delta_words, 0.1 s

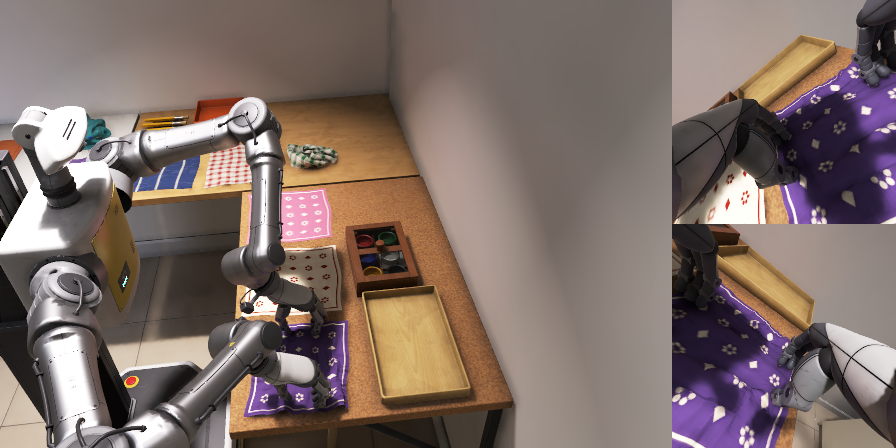R -111 1000 673, 0 100 0, 100 0 8, 40, tips 14 24 134, 25 79 135, 6 81 135, -11 83 132. L -121 1002 851, -1 100 0, -100 -1 -8, 45, tips 14 -21 134, 24 -82 135, 6 -82 135, -11 -82 132. Base. Camera 1805, -2 63 78, 100 4 0

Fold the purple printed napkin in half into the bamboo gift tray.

R down 3 near 1 tipaway 0 open 6t499496500i500502500m500500500r500500500 L down 3 near 1 open 1t500501500i501500500m500500500r500500500 B500500500
